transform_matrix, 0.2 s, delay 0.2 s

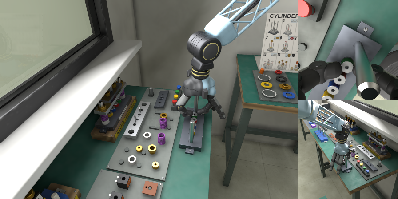R 728 -88 32, 2 2 -100, -83 -56 -3, 16, tips 0 -22 158, 30 94 177, 0 17 161, -30 102 174. Camera 610 511 561, 37 -71 -60, -90 -42 -7
matrix: 0.558 -0.829 0.021 0.728 -0.829 -0.558 0.024 -0.088 -0.008 -0.031 -0.999 0.032; gripper: 0.016; thumb: 0.000 -0.022 0.158; index: 0.030 0.094 0.177; middle: 0.000 0.017 0.161; ring: -0.030 0.102 0.174

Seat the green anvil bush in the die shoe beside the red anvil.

matrix: 0.560 -0.828 0.021 0.728 -0.829 -0.559 0.024 -0.088 -0.008 -0.031 -0.999 0.032; gripper: 0.025; thumb: 0.000 -0.025 0.158; index: 0.030 0.106 0.170; middle: 0.000 0.023 0.161; ring: -0.030 0.110 0.169
